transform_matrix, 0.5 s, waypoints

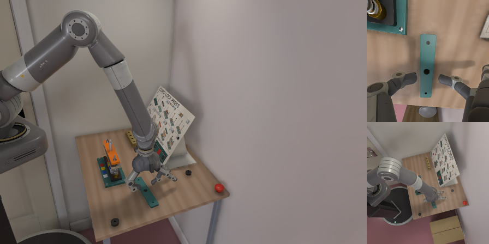R 375 -377 815, 2 -1 -100, 90 -43 2, 46, tips 0 -36 158, 30 124 157, 0 34 160, -30 125 157. Base. Camera -228 -884 1543, 77 45 -46, 54 -84 9
matrix: 0.427 0.904 0.017 0.375 0.904 -0.427 -0.011 -0.377 -0.003 0.020 -1.000 0.815; gripper: 0.046; thumb: 0.000 -0.036 0.158; index: 0.030 0.124 0.157; middle: 0.000 0.034 0.160; ring: -0.030 0.125 0.157
base: 0.000 0.000 0.000

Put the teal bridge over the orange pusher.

matrix: 0.417 0.909 0.016 0.374 0.909 -0.417 -0.010 -0.377 -0.003 0.019 -1.000 0.790; index: 0.030 0.124 0.158; ring: -0.030 0.124 0.157
